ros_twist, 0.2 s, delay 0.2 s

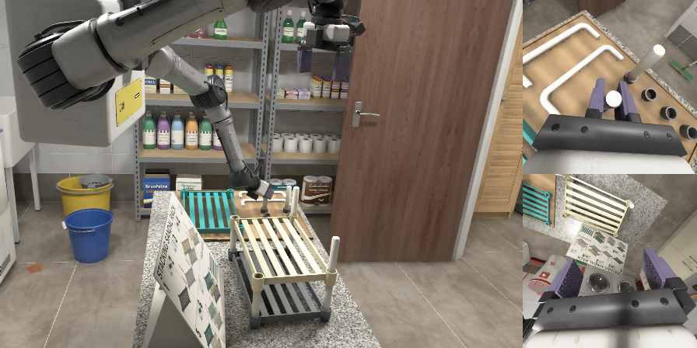R 511 76 1436, 1 2 -100, 69 -72 -1, 94. L 432 650 887, 57 60 -57, 73 -68 0, 18. Base. Camera 364 -1010 1567, 2 94 -34, 100 0 7

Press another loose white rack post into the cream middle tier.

right_twist: {linear: {x: 0.000, y: 0.000, z: 0.000}, angular: {x: 0.00, y: 0.00, z: 0.00}}
right_gripper: {position: 0.094}
left_twist: {linear: {x: -0.002, y: -0.007, z: 0.135}, angular: {x: 0.00, y: 0.00, z: 0.00}}
left_gripper: {position: 0.000}
cmd_vel: {linear: {x: 0.000, y: 0.000}, angular: {z: 0.00}}
